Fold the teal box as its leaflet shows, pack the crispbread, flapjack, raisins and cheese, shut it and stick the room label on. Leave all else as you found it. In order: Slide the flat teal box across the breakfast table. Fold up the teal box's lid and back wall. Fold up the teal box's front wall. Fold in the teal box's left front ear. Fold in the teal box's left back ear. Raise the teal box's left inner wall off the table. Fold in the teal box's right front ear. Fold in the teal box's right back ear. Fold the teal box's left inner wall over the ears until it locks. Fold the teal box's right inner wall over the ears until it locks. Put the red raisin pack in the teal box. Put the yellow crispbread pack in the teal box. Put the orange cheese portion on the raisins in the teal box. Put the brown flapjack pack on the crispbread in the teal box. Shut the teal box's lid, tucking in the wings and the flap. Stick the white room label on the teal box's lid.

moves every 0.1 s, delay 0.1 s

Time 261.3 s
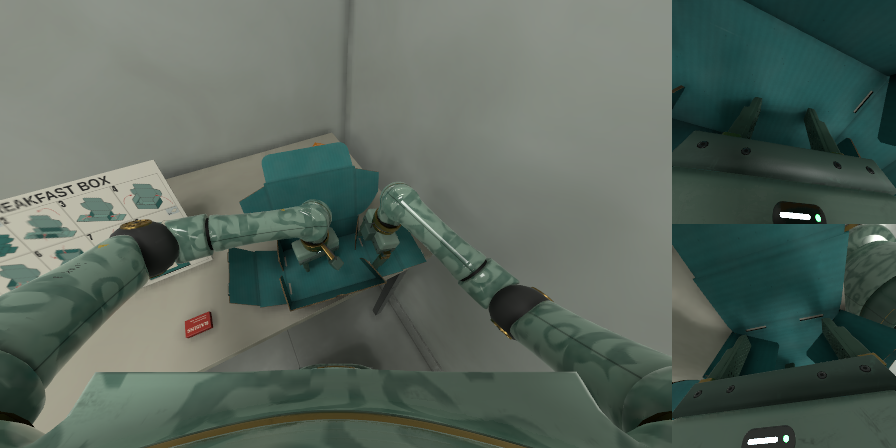C555 R519654330480598495527501404110e574604278 L486656325500600501410500457060e420585298 E500554

R472508502499500500500
R476506504
R485503504
R498500502500500500490
R521494500
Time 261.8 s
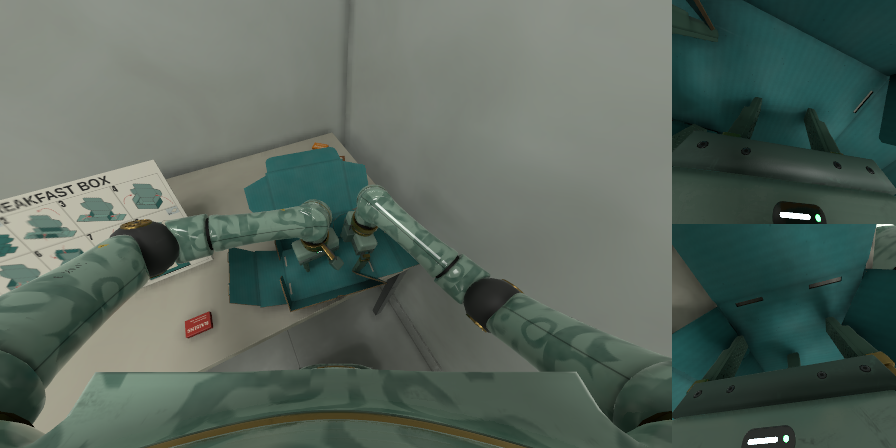C555 R509657331480598494527500404101e567604280 L486656325500600501410500457060e421585298 E500554

R542487500
R550478504499499499500e535494496
R544470509499499497510
R525461516498500492500
R505456521497500488500
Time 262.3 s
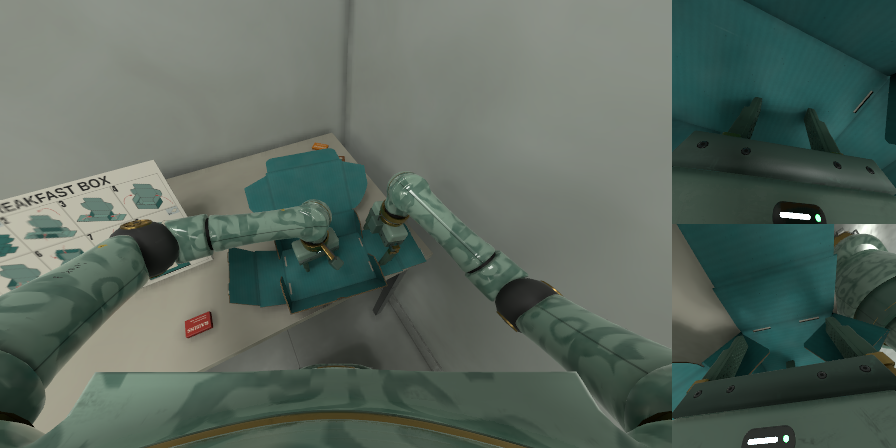C555 R529644334485599494527498404110e580599282 L485656325500600501410500457060e420585298 E500554

R483464527497499486500
R471476529498499486500
R477489520499500491500
R491496508500500496500
hold
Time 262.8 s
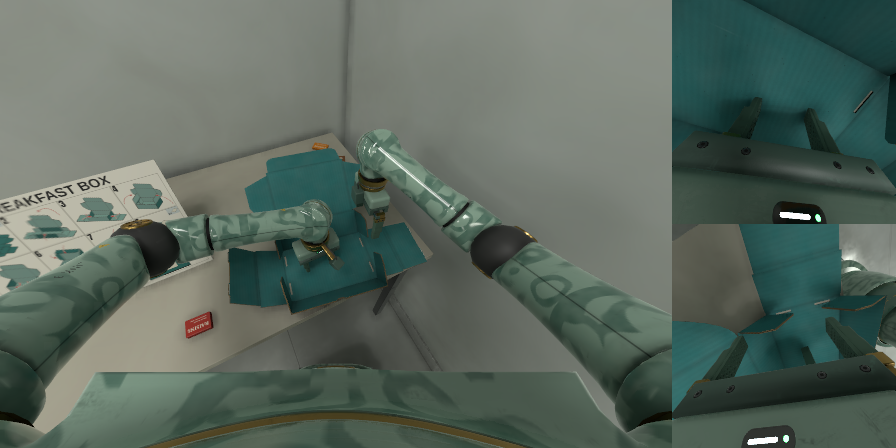C555 R521633344503600490527490404110e568588297 L486656325500600501410500457060e421585298 E500554

hold
hold
hold
R500501502
R500502503
R500502503
